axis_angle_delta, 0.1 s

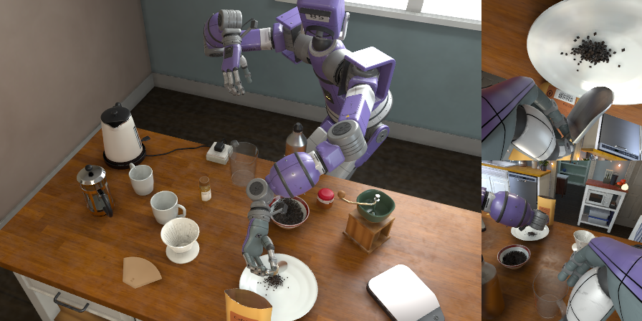R 411 -11 301, -26 34 -91, 79 61 0, 60, tips 15 9 124, 21 84 126, 4 85 126, -12 84 122. L 661 543 119, 14 99 7, -66 4 75, 5, tips 15 -37 124, 21 -56 125, 4 -58 126, -12 -52 121. Camera 1068 1094 1121, -37 -64 -67, -86 50 -1

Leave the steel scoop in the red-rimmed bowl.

right position: 0.0 0.0 0.0; rotation: 0.85 0.23 -0.47 0.1; gripper: 6.0; thumb: 0.0 0.0 0.0; middle: 0.0 0.0 0.0; ring: 0.0 -0.1 0.0
left position: -0.6 0.6 1.2; rotation: -0.95 -0.30 -0.05 9.2; gripper: 0.0; thumb: 0.2 -1.0 -0.3; index: -0.1 0.7 -0.3; middle: 0.0 0.3 -0.1; ring: 0.0 0.0 0.0
